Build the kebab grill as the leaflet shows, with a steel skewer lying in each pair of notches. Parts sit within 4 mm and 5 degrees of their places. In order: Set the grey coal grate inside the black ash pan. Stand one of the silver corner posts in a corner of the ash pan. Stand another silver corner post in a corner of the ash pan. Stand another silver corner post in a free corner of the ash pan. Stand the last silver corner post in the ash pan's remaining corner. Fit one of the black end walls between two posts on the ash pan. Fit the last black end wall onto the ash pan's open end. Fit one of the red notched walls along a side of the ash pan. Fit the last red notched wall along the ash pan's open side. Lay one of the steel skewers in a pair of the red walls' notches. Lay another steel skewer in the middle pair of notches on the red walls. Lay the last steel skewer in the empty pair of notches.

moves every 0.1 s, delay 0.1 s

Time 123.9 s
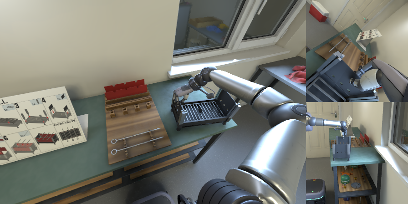C548 R533616354495600500400495493000t513532604i519542605m506543605r492536547e589563293 E482548

Rt500499500i500501500m500499500
Rt500498500i500501500m500501500
Rt500497500i499502501m500503500
Rt500497500i500504501m500504500
Ri499504501m500504500
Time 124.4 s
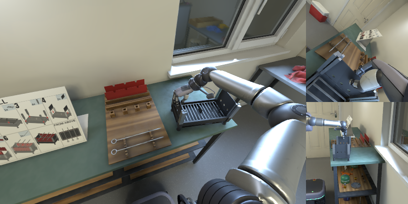C548 R533617354495600500400495493003t512530604i519544606m505545606r492536547e589563293 E482548

Rt500499500i500507500m500504500r500499503
Rt500501500i501505500r500499504
Ri501502499r500499504
Rr500499505
R499491499t500498500i500501499m500502500r500499504
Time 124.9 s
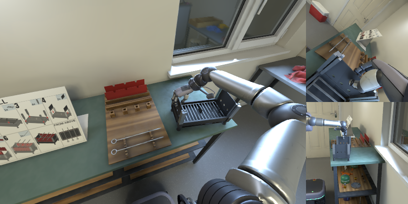C548 R533617354495600500400495493008t512529604i519550606m505550606r492535551e589563293 E482548

R499475499r500499503
R498455500500501500500t500497500i500503500m500503500
R495439502500503500500r500500501
R487440509500511500500m500501500
R476457520500521500500
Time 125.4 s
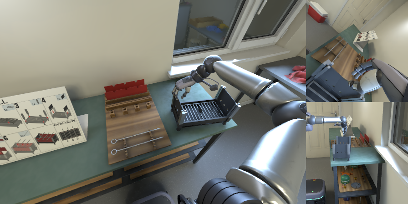C548 R532602354495600500400495495014t512526604i519552605m505553606r492534555e589560292 E482548

R466479530500530500500
R460498535500535500500e483488513
R458509537501537501500
R457515537501537501500
R457517536502537501500
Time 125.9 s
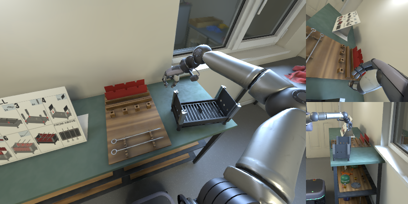C548 R518597367496600502407495538014t512526604i519553605m505553606r492534555e583553296 E482548

R457517536502538501500
R457517537502538501500
R457517537502538501500
R458517537502537501500e428478520
R459517536502537500500e421486518
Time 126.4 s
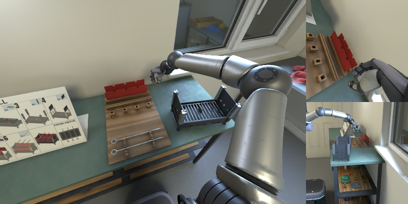C548 R501604382497600504440494580014t512526604i519553605m505553606r492534555e564544305 E482548

R463515532502533500500
R469511526502527500500
R478507518502518500500
R488504509
R494501503501504500500
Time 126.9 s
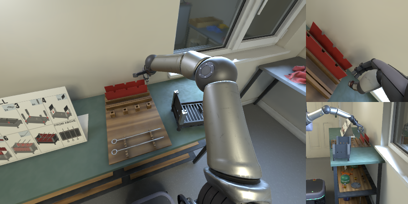C548 R489609394499600507475493597014t512526604i519553605m505553606r492534555e538542310 E482548

hold
hold
hold
B504503503
B513511509
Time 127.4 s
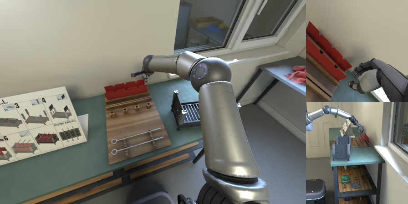C548 R488609394499600508477492597014t512526604i519553605m505553606r492534555e535543310 E482548

B524521517
B532528523
B534529524
B528524520
B516513512
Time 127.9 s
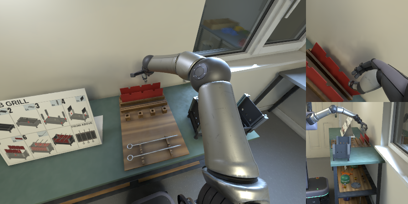C548 R488610394499600507477493597014t512526604i519553605m505553606r492534555e538542308 E482548

R506496495
hold
hold
hold
hold
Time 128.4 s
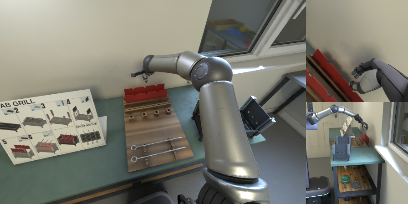C548 R488609394499600508477492597014t512526604i519553605m505553606r492534555e534542311 E482548

hold
hold
hold
R498503504
R496508510
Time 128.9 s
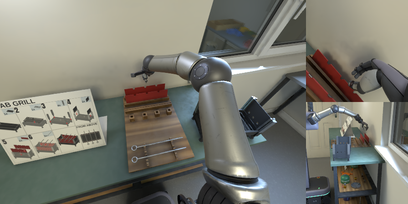C548 R488609394499600508477492597014t512526604i519553605m505553606r492534555e535542310 E482548

R496518515
R496525515
R497527510
R498523505
R499514501
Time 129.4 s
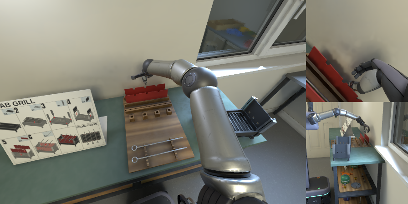C548 R487618400499600507477493597014t512526604i519553605m505553606r492534555e531551313 E482548

hold
R500502499
hold
hold
hold
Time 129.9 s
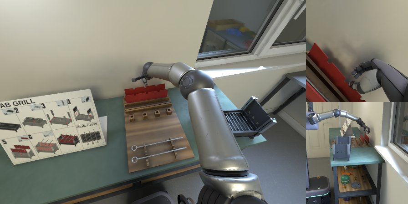C548 R487621400499600507477492597014t512526604i519553605m505553606r492534555e530554314 E482548

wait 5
R500498498
hold
hold
hold
R499505498500501501500
R499513498
R498521498
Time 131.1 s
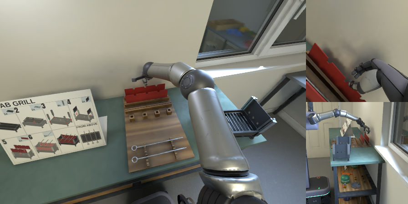C548 R487621400499600508477492597014t512526604i519553605m505553606r492534555e530553314 E482548

R499524499t501503501i500495500m500495500
R499523499t501504501m500494500
R499520498t500505500i500494500m500494500
R499513498t500506500i500494500m500494500
Rt500506500i500494500m500494500
